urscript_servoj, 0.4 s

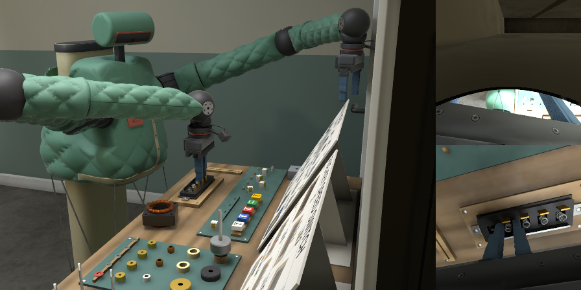R joints 121 56 -116 132 -78 79 -122, 565 -220 34, 0 0 -100, 23 -97 0, 16. L joints 115 29 -99 78 -70 98 -131, 881 125 246, 0 0 -100, 0 -100 0, 110. Torso joints 485. Camera 1260 -1222 491, -51 81 -29, 85 53 -1
servoj([2.1060, 0.9812, -2.0217, 2.3098, -1.3588, 1.3788, -2.1272]) # right
rq_move(217) # right
servoj([2.0052, 0.5068, -1.7229, 1.3610, -1.2205, 1.7069, -2.2915]) # left
rq_move(0) # left
set_torso([0.485])

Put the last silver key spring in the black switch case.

servoj([2.1195, 0.9731, -1.9997, 2.2992, -1.3286, 1.3977, -2.1296]) # right
